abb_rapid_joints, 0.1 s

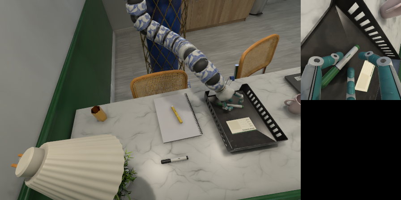R joints 0 7 -28 23 -19 -31 -1, 719 245 41, 25 60 -76, 95 1 33, 41, tips 0 -29 147, 25 14 147, -24 14 146. Torso joints 532. Camera 1083 -193 748, -57 -3 -82, 14 98 -13
MoveAbsJ [0.0,6.6,-27.7,22.9,-18.7,-30.9,-0.5], vmax, fine, tool0;
g_MoveTo 40.8;
Set_thumb [0.0,-28.6,146.8];
Set_index [24.6,14.4,146.8];
Set_middle [-24.4,14.0,146.3];
Set_torso [531.6];

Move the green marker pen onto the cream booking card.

MoveAbsJ [0.9,6.4,-27.4,22.3,-17.8,-30.1,-0.8], vmax, fine, tool0;
g_MoveTo 38.6;
Set_thumb [0.0,-24.2,146.8];
Set_index [21.1,12.0,146.7];
Set_middle [-21.0,12.0,146.2];
